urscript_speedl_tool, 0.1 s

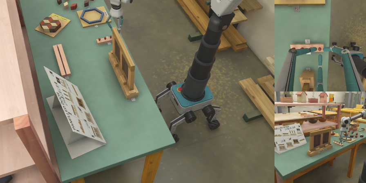R -62 1305 1463, 0 100 1, 99 0 -16, 25, tips 0 -21 199, 16 9 199, -16 9 199. Base. Camera 1374, 5 80 59, 100 -6 0

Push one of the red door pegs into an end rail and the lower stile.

speedl(in_tool([-0.007, 0.000, 0.063, 0.00, 0.00, 0.00]), a=5)
rq_move(217)
set_thumb([0.000, -0.004, 0.016])
set_index([0.041, 0.013, 0.013])
set_middle([-0.041, 0.023, 0.013])
set_base([0.000, 0.000, 0.00])
